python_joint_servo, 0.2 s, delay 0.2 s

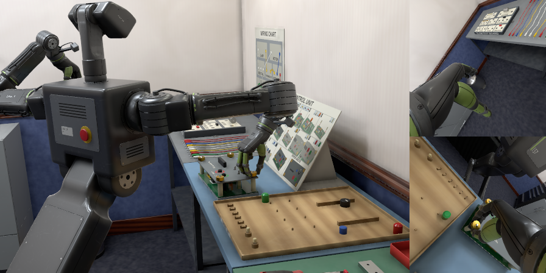R joints 97 51 -112 87 127 -93 -122, 400 -272 82, 1 0 -100, -89 45 -1, 18, tips 15 30 124, 24 62 125, 6 63 125, -10 40 59, -21 41 53. L joints 107 104 -64 117 86 -98 29, 301 500 322, 0 0 -100, -94 -35 1, 96, tips 15 12 123, 21 -106 124, 4 -106 125, -13 -107 122, -28 -104 102. Torso joints 360. Base. Camera -821 -1066 579, 75 61 -25, 62 -78 -5
right.servo_j([1.693, 0.884, -1.946, 1.526, 2.220, -1.616, -2.130])
right.gripper.move(0.018)
right.move_thumb(0.015, 0.030, 0.124)
right.move_index(0.024, 0.062, 0.125)
right.move_middle(0.006, 0.063, 0.125)
right.move_ring(-0.010, 0.040, 0.059)
right.move_little(-0.021, 0.041, 0.053)
left.servo_j([1.873, 1.820, -1.122, 2.046, 1.503, -1.716, 0.512])
left.gripper.move(0.096)
left.move_thumb(0.015, 0.012, 0.123)
left.move_index(0.021, -0.106, 0.124)
left.move_middle(0.004, -0.106, 0.125)
left.move_ring(-0.013, -0.107, 0.122)
left.move_little(-0.028, -0.104, 0.102)
torso.move(0.360)
base.move(0.000, 0.000, 0.000)

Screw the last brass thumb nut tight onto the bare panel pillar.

right.servo_j([1.745, 1.157, -1.990, 1.732, 2.270, -1.154, -1.479])
right.gripper.move(0.003)
right.move_thumb(0.017, 0.046, 0.119)
right.move_index(0.023, 0.055, 0.123)
right.move_middle(0.006, 0.056, 0.123)
right.move_ring(-0.011, 0.042, 0.057)
right.move_little(-0.021, 0.041, 0.052)
left.servo_j([1.873, 1.819, -1.120, 2.045, 1.503, -1.719, 0.512])
torso.move(0.359)
